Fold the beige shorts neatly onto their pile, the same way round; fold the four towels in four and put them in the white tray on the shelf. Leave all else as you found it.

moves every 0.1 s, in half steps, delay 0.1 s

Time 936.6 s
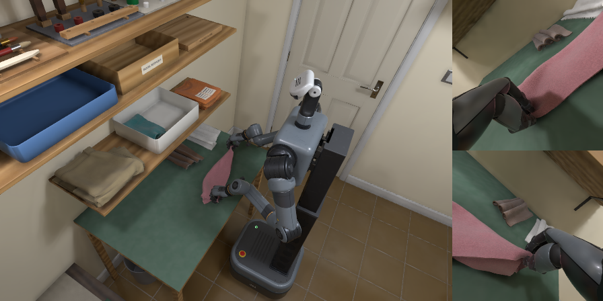C546 R534823567495600502409495541000t518552621i526570624m506568625r486564621e647766571 L510842484492600502595508469004t517467624i524447626m506446626r487452621e585777402

Lt501488497i499508498m500505498
Lt503477491i499516494m500510496
Lt504466484i498523490m500514494
Lt505464482i498523489
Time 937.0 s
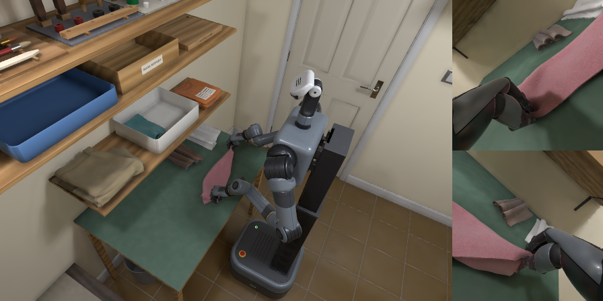C546 R534822567495600502409495541000t518552621i526570624m506568625r486564621e647766571 L511842484492600502595508469002t517465625i524448625m506447625r487452621e585777402

Lm500511495
hold
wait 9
L501486499500502497500
L501472499499504496500
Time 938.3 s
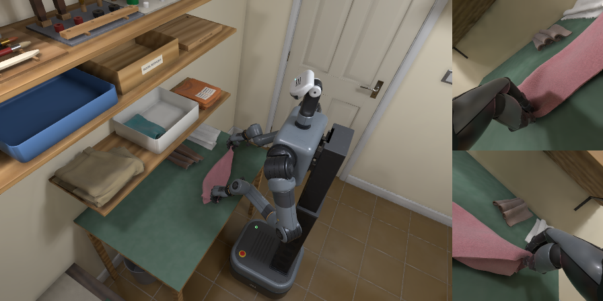C546 R534822567495600502409495541000t518552621i526570624m506568625r486564621e647766571 L511842484493600502595508469000t517465624i524448625m506449625r487452621e585777402

L499464499499504496500t505464483
L497462500499504496500
L494462503499506496500i498524489
L491462505497506494500
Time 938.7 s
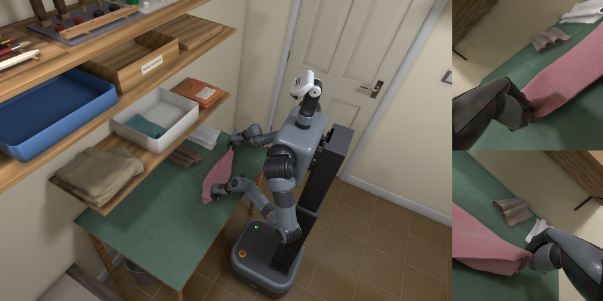C546 R534822567495600502409495541000t518552621i526570624m506568625r486564621e647766571 L511835484496600502594505466000t516465624i524448625m506449625r487452621e584776400

L486464508497506494500
L480466511499508496500m500511495
L476466512499508496500
L476468512497506497500
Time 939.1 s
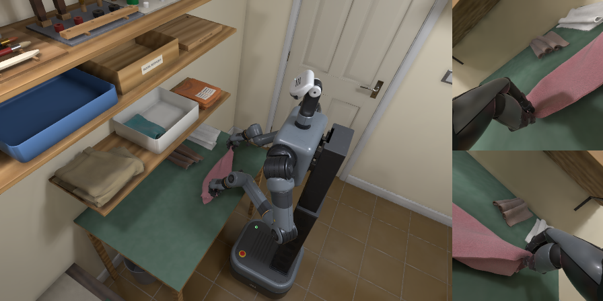C546 R534822567495600502409495541000t518552621i526570624m506568625r486564621e647766571 L508828485499600501592501461000t516465624i524448625m506450625r487452621e579777400

L486480508499504499500m500511494
hold
hold
hold
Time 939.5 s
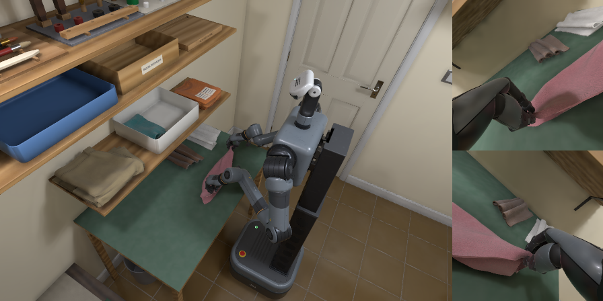C546 R533823567495600502409495541000t518552621i526570624m506568625r486564621e647766571 L504823487501600500591499458000t516465624i524448625m506450625r487452621e575779401

hold
hold
hold
L500500500
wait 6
R489496505 L481486504500502500500
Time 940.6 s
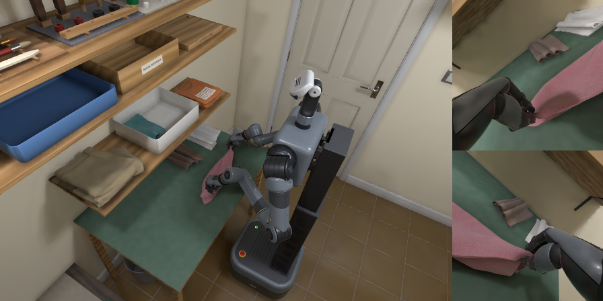C546 R534822567495600502409495541000t518552621i526570624m506568625r486564621e647766571 L505823487501600500591499458000t516465624i524448625m506450625r487452621e575779401

R478494512 L463474507e460508507
R478494512 L460472510500504500500e459508509
R484498509 L469480507500504500500e470504506
R494502503 L484488504e486502502
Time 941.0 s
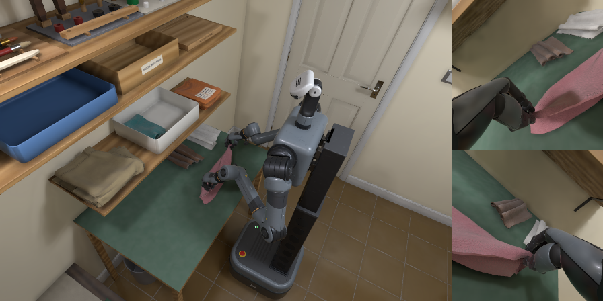C546 R530822569495600502409495541000t518552621i526570624m506568625r486564621e644767573 L499819488501600500590499457000t516465624i524448625m506450625r487452621e569780403

R501508499500502500500 L497496497500502503500
R510522496500504500500 L506504495
R514534492500504500500 L510512493
R519538488500504500500 L511514495
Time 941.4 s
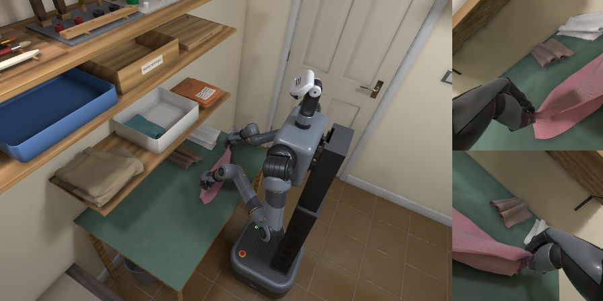C546 R530824569496600502410495543000t518552621i526570624m506568625r486564621e643768572 L497818488500600500589500455000t516465624i524448625m506450625r487452621e567780403

R522534488500504500500 L511514495
R523528487500506500500 L513514493
R526526484500506500500 L513514493
R529522484500504500500 L510514493
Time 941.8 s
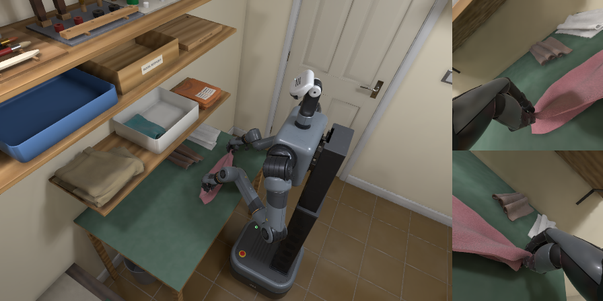C546 R534831567496600502411495546000t518552621i526570624m506568625r486564621e647770567 L500821487500600500590500455000t516465624i524448625m506450625r487452621e570779401

R530520483500504500500 L512514492
R530516483 L512512492
R530514483500502500500 L510512493
R530512483e524492488 L509512495
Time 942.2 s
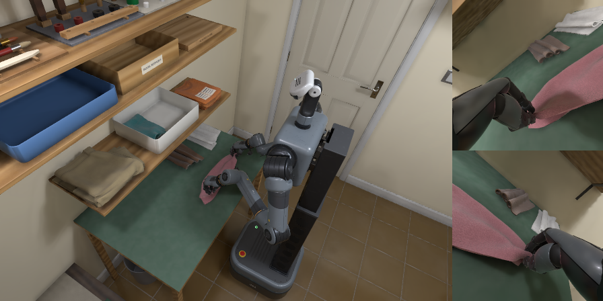C546 R541835563496600502413495549000t518552621i526570624m506568625r486564621e652770562 L502824486500600500589500455000t516465624i524448625m506450625r487452621e573778399

R530512483e523490489 L510512496
R519506491 L506506497
R507502496
L500500500
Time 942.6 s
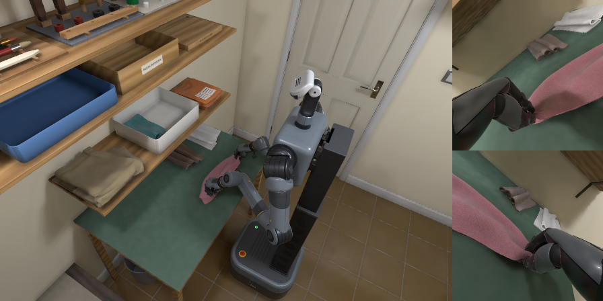C546 R547837560496600503413495549000t518552621i526570624m506568625r486564621e656768559 L504826485500600500589500455000t516465624i524448625m506450625r487452621e575777398

L500500500
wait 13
Rt503521488m500489496r500501500
Rt501503497i499493499m500496498r499506500
R500498500t499478502i500503500m500506499r499510500
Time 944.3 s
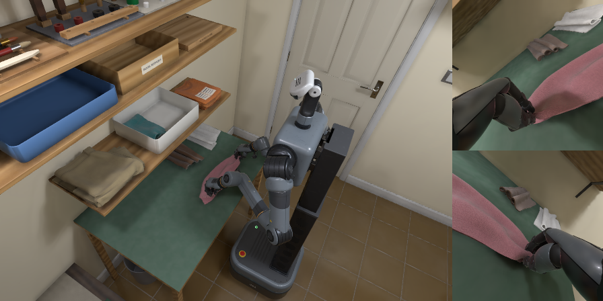C546 R547838560496600503413495549000t518552621i526570624m506568625r486564621e656768559 L504826485500600500589500455000t516465624i524449625m506450625r487452621e575777398

R501498499t499465503i501508501m500510500r499510500
R503498500t499464502i501510501m500512500r499510500
R503498500t500478500m500507500
Rt500492500i500502500m500502500
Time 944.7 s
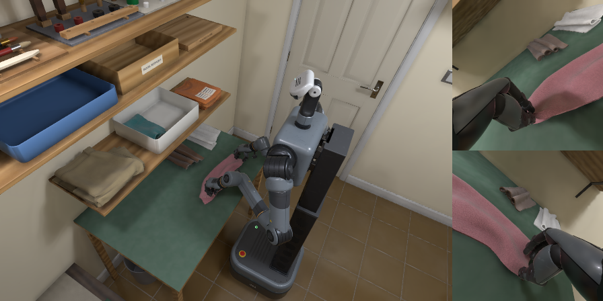C546 R547837559496600503413495549037t517523624i526576625m506576625r485575621e657768559 L504827485500600500589500455000t516465624i524448625m506450625r487452621e575777398

R500498500t500499500r500501500
hold
R501498499t500501500
R501498499
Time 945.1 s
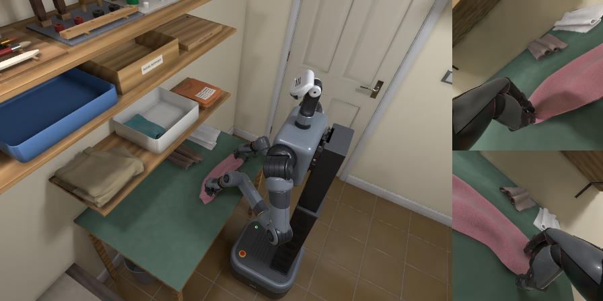C546 R547837559496600503413495549047t517515624i526578625m506578625r485578621e657768559 L504827485500600500589500455000t516465624i524448625m506450625r487452621e575777398

hold
hold
hold
R501490504
R504480507
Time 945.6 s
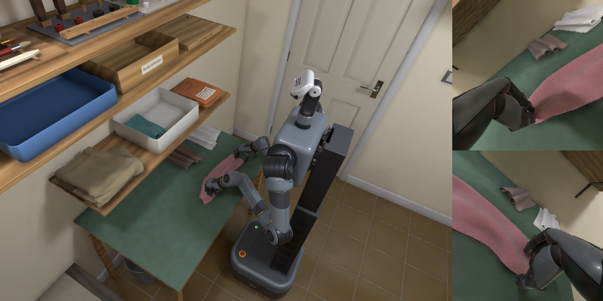C546 R547837559496600503413495549046t517515624i526578625m506578625r485578621e657768559 L504827485500600500589500455000t516465624i524448625m506450625r487452621e575777398

R505478509
R507478510
R507478510
R505480509
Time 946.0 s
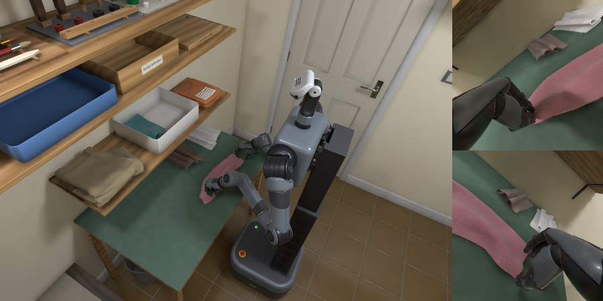C546 R549832562496600503413495549046t517515624i526578625m506578625r485578621e659765561 L504826485500600500589500455000t516465624i524448625m506450625r487452621e575777398

R503488506
hold
hold
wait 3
R500500500499500501500
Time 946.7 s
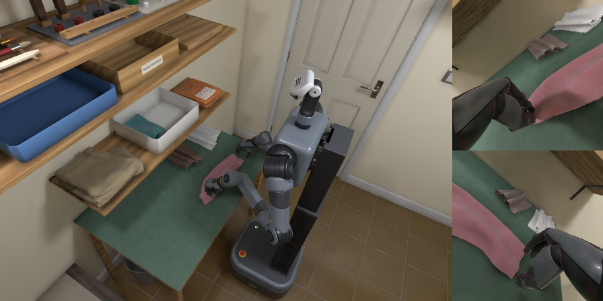C546 R549830563496600503413495549046t517515624i526578625m506578625r485578621e660764562 L504826485500600500589500455000t516465624i524448625m506450625r487452621e575777398

hold
hold
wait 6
R496506490
R494514481500502497500
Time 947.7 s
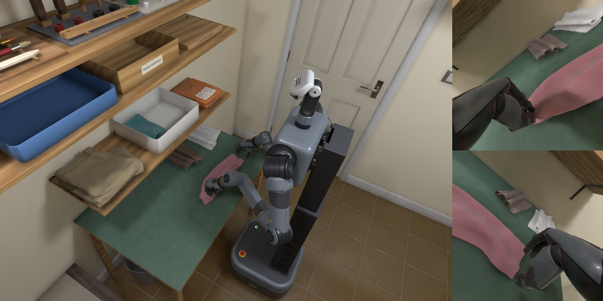C546 R549830563495600502413495549046t517515624i526578625m506578625r485578621e660764562 L504826485500600500589500455000t516465624i524448625m506450625r487452621e575777398

R492518477499502496500
R492520480
R495522486499500499500e489510500
R495522489499500499500e489508500
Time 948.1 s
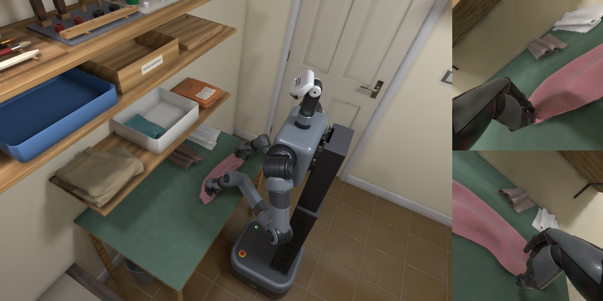C546 R548833558497600501413497550046t517515624i526578625m506578625r485578621e657767559 L504827485500600500589500455000t516465624i524448625m506450625r487452621e575777398

R496526493
R497524494
R499516496
hold
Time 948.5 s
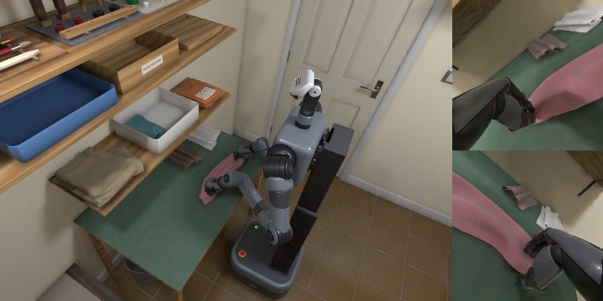C546 R547838556498600501413498550046t517515624i526578625m506578625r485578621e655769558 L504827485500600500589500455000t516465624i524448625m506450625r487452621e575777398

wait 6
Ri500499499
hold
hold
hold
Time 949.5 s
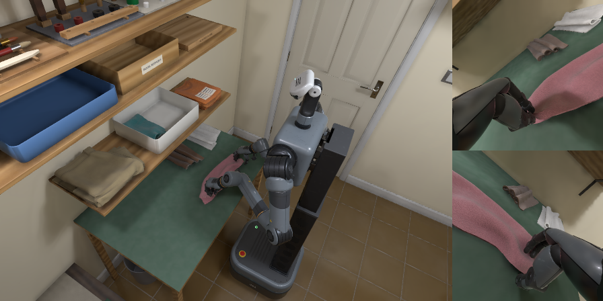C546 R547839556498600501413498550046t517515624i526577624m506578625r485578621e655769558 L504826485500600500589500455000t516465624i524448625m506450625r487452621e575777398

Ri500501501
R500502500
hold
R500502500
R500502500
R500504500
R501504499
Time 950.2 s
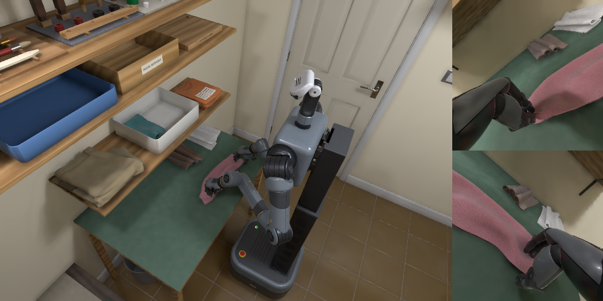C546 R547840556498600501413498550046t517515624i526578625m506578625r485578621e655769558 L504826485500600500589500455000t516465624i524448625m506450625r487452621e575777398

R507502496i500499499
R510502493
R514504492
R514502492i500499500
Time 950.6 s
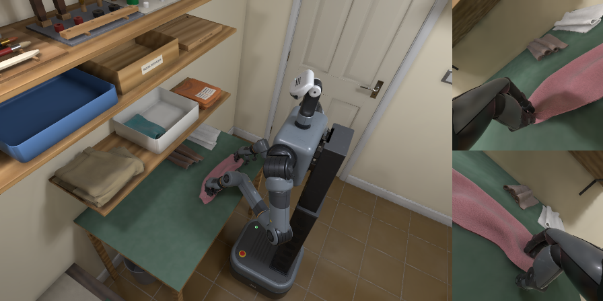C546 R548840556498600501413498550046t517515624i526578624m506578625r485578621e656769557 L504827485500600500589500455000t516465624i524448625m506450625r487452621e575777398

R514502492
R514502492
R513502493
R513502493
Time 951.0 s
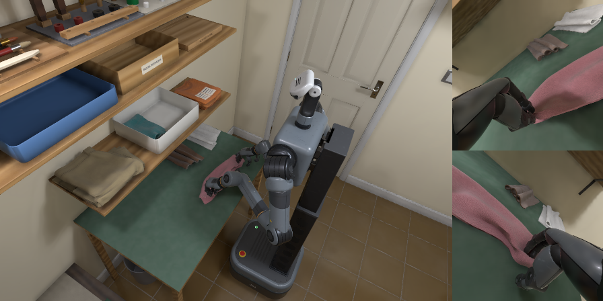C546 R551840554498600501413498550046t517515624i526578624m506578625r485578621e659768556 L504827485500600500589500455000t516465624i524448625m506450625r487452621e575777398

R514504492
R514502492
R513502491
R513502491i500499501
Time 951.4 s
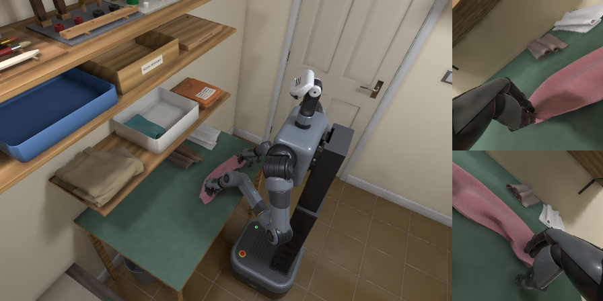C546 R554841552498600501413498550046t517515624i526578624m506578625r485578621e661767554 L504826485500600500589500455000t516465624i524448625m506450625r487452621e575777398

R513502493
R511500495
hold
Ri500500499
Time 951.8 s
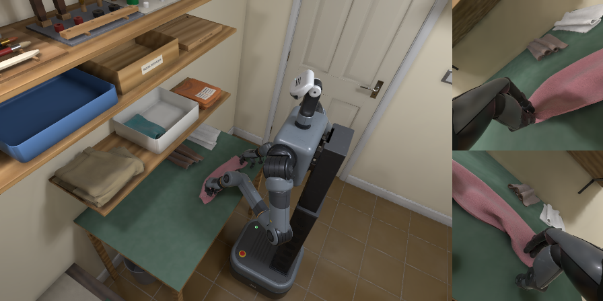C546 R556841551498600501413498550046t517515624i526578625m506578625r485578621e663766553 L504826485500600500589500455000t516465624i524448625m506450625r487452621e575777398

hold
hold
R500482506500492500500
R501464510499482499500
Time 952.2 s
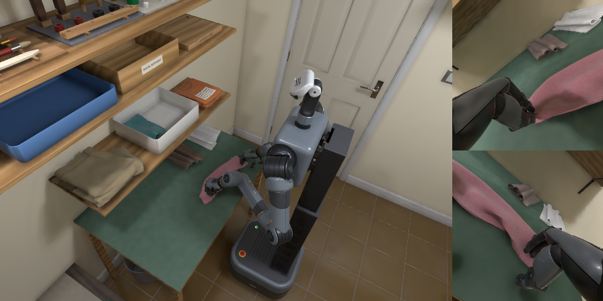C546 R557841551498600501413498550046t517515624i526578624m506578625r485578621e663766553 L504827485500600500589500455000t516465624i524448625m506450625r487452621e575777398

R502464514499476499500
R504472516500474500500
R504478519501474501500
R504482519500472500500
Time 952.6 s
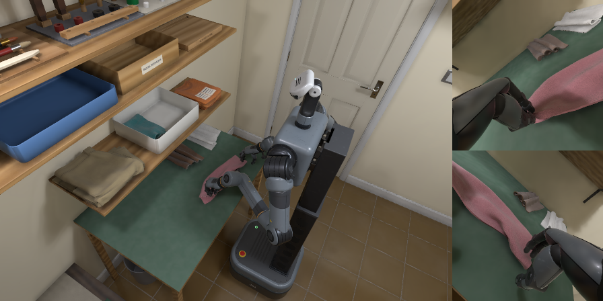C546 R557834553498600500407498535046t517515624i526578624m506578625r485578621e664759563 L504827485500600500589500455000t516465624i524448625m506450625r487452621e575777398

R505484520500470500500
R508486523500470500500
R509488524500470500500
R508490526499470501500
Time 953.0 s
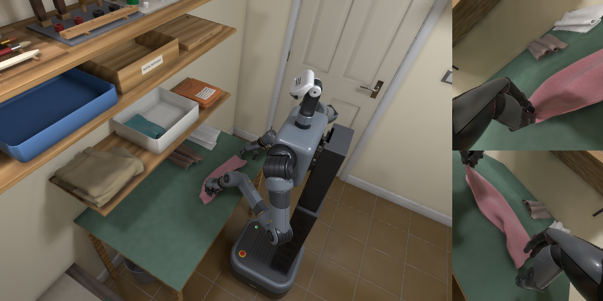C546 R559831558498600500401498515046t517515624i526578624m506578625r485578621e664748575 L504827485500600500589500455000t516465624i524448625m506450625r487452621e575777398

R509494527499470501500
R510496529500472500500
R506498519500484500500
hold
